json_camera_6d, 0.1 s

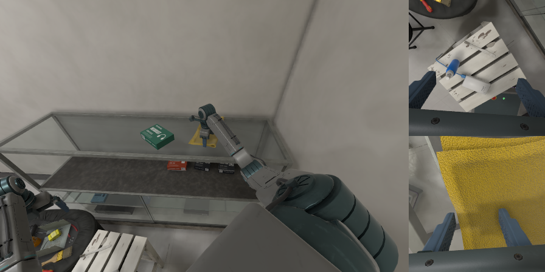R 11 30 875, -1 72 70, 27 -67 69, 58. L -626 332 587, 0 78 62, 75 -41 52, 110. Camera 1617, 0 -78 -62
{"right": {"position": [0.011, 0.030, 0.875], "rotation": [-0.963, -0.196, 0.186, 0.270, -0.670, 0.692], "gripper": 0.058}, "left": {"position": [-0.626, 0.332, 0.587], "rotation": [-0.666, -0.464, 0.584, 0.746, -0.412, 0.523], "gripper": 0.110}}

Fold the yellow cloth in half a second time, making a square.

{"right": {"position": [0.012, 0.034, 0.877], "rotation": [-0.963, -0.196, 0.185, 0.269, -0.671, 0.691], "gripper": 0.058}, "left": {"position": [-0.626, 0.332, 0.587], "rotation": [-0.666, -0.465, 0.583, 0.746, -0.413, 0.523], "gripper": 0.110}}
